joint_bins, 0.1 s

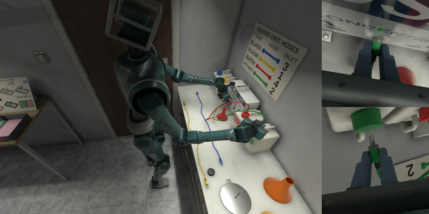R joints 22 3 22 95 42 -68 134, 610 -289 216, 84 37 -40, -41 91 1, 14. L joints 46 2 -41 55 21 -64 29, 641 57 68, 47 -12 -88, -9 -99 9, 14. Torso joints 488. Base. Camera 52 -711 875, 6 72 -69, 98 -16 -7

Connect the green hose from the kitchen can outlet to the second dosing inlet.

127 128 128 130 128 128 128 0 127 129 128 131 128 127 129 0 128 128 128 128
